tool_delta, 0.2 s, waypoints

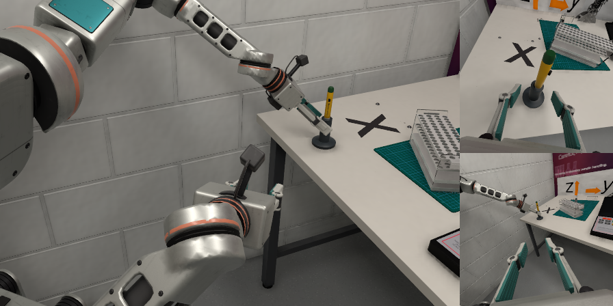R 52 469 618, 29 39 87, 95 1 -32, 46. L 256 640 1160, 71 69 12, 17 0 -99, 76. Camera 716, 1 54 84, 100 -1 0

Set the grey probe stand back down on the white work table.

R500500500500500500500 L511499445500499500500
